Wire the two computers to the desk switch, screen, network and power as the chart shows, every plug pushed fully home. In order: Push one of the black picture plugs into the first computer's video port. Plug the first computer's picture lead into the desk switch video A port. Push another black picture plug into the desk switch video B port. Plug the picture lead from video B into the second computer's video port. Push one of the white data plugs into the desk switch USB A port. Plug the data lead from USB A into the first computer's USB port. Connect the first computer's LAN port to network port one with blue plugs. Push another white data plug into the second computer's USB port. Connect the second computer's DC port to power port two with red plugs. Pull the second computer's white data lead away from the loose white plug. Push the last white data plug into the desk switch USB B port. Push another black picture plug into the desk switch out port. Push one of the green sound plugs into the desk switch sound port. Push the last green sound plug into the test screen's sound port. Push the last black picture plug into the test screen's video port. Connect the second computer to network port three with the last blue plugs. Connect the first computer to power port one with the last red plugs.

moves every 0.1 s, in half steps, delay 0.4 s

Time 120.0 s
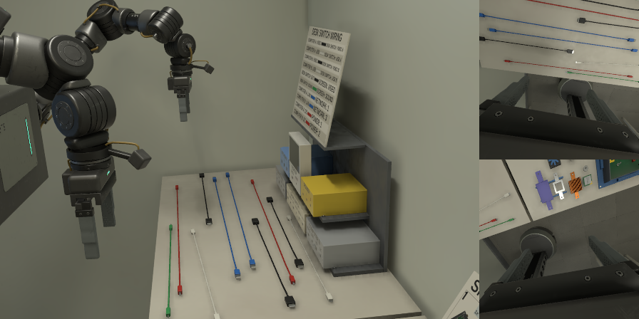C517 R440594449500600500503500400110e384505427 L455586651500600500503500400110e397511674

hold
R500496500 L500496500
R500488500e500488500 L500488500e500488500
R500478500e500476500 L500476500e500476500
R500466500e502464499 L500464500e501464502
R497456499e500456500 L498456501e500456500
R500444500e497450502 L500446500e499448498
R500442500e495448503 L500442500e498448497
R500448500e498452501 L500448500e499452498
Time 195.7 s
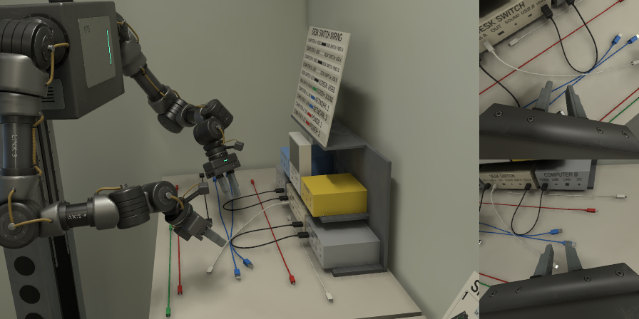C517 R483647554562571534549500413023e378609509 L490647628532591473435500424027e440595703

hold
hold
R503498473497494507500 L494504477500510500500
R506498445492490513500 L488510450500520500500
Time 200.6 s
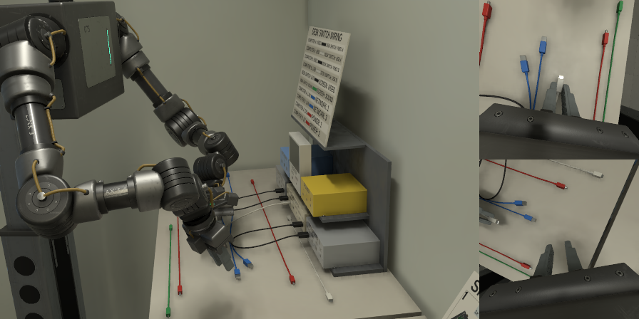C517 R487645519531591528567500425023e410588477 L478660575505591458400500490011e451597663

L533496611500458500500
L532498609500458500500
L532500609500456500500
L532500609500458500500
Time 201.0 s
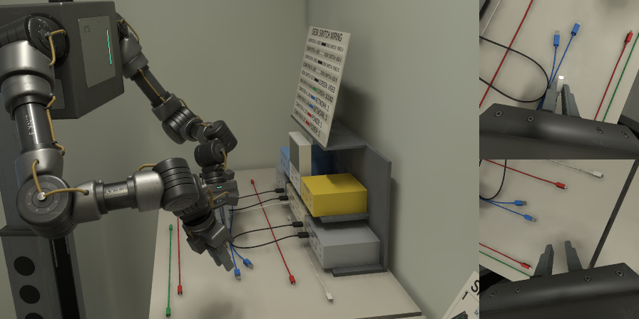C517 R487646519531591528567500425023e410588477 L484656595516591461407500463011e447599680

L532502609500458500500
L532500609500458500500
L532500609500456500500
L533500611500458500500
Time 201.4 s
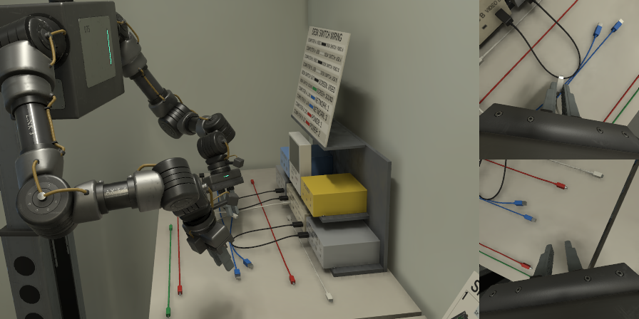C517 R487646519531591528567500425023e410588477 L490655617526591467421500438011e441598695

L532500609500458500500
L533500611502458499500
L530500608502458499500
L533500608502458499500
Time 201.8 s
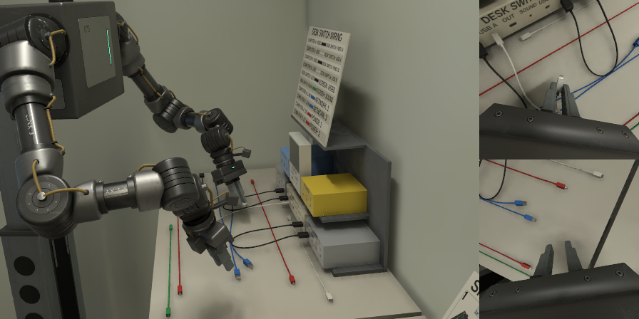C517 R487645519531591528567500425023e410588477 L496655638534591475443500418011e434595708

L533500611500456500500e491478536
L532500607500458500500
L534502605500460500500
L537508596500464500500
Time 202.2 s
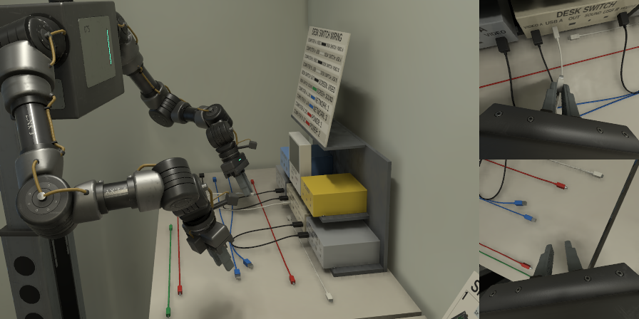C517 R487645519531591528567500425023e410588477 L503655660540591486468500405011e430592717

L542516583500468500500
L548526552502480499500
L553534524
L550530509
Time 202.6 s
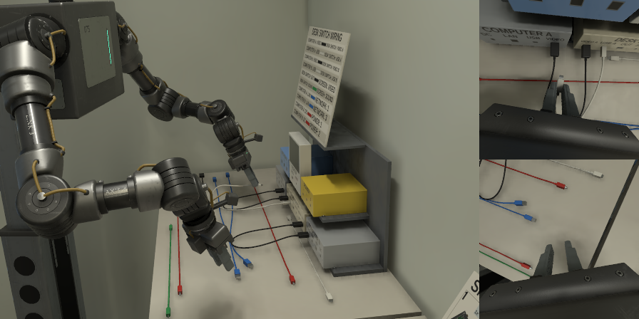C517 R487645519531591528567500425023e410588477 L509655681542591498496500400011e428588723

L544518504500500500500
L526508499
L509502499
hold
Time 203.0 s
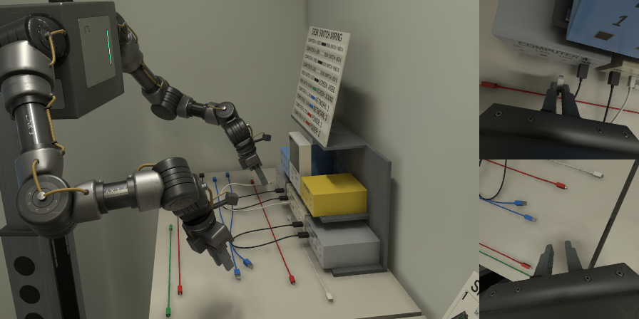C517 R487645519531591528567500425023e410588477 L518660693542591505512500401011e432588721

hold
hold
L503502501
L506502501
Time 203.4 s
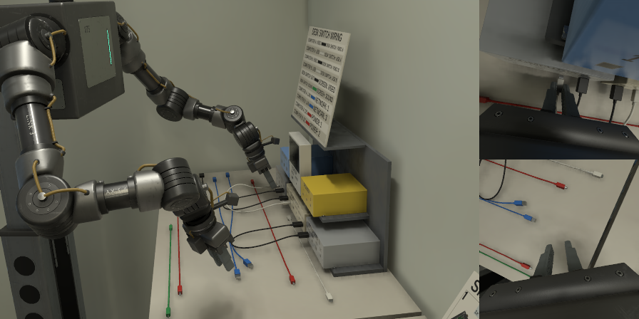C517 R487646519531591528567500425023e410588477 L524663694542591505512500401011e436588718

L510502500
L514500500
L517500500
R500500500 L520500501
